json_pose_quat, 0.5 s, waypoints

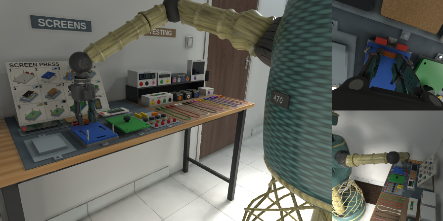R 730 -465 47, 0 0 -100, -82 -57 0, 35. Base. Camera 487 412 349, -10 -95 -29, -99 10 3
{"arm": {"position": [0.730, -0.465, 0.047], "rotation": [0.001, 0.887, -0.462, 0.000], "gripper": 0.035}, "base": [0.000, 0.000, 0.000]}

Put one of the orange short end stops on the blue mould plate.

{"arm": {"position": [0.729, -0.465, 0.038], "gripper": 0.024}}
